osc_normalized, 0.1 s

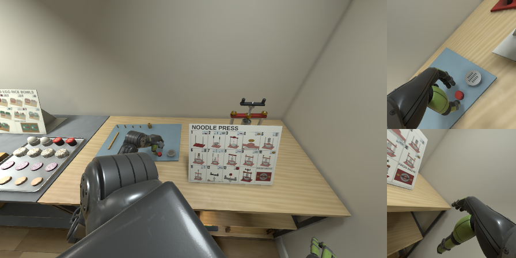R 367 -134 72, 58 0 -81, 81 -2 58, 96, tips 15 -12 123, 21 106 124, 4 106 125, -13 107 122, -28 104 102. L 205 554 57, 0 0 -100, -80 -60 0, 38, tips 15 -20 124, 24 -73 125, 7 -74 125, -10 -40 66, -21 -39 60. Base. Head 51 43. Camera 72 66 647, 46 57 -68, 78 -63 0

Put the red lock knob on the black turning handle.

[0.000, 0.000, 0.000, 0.000, 0.000, 0.000, -1.00, 0.000, 0.000, 0.000, 0.000, 0.000, 0.000, 0.000, 0.000, 0.000, 0.000, 0.000, 0.000, 0.000, 0.000, 0.000, 0.000, 0.000, -0.044, 0.000, 0.000, 0.000, 0.20, 0.000, 0.000, 0.000, 0.000, 0.000, 0.000, 0.000, 0.000, 0.000, 0.000, 0.000, 0.000, 0.000, 0.000, 0.000, 0.000, 0.000, 0.000, 0.000, 0.000]
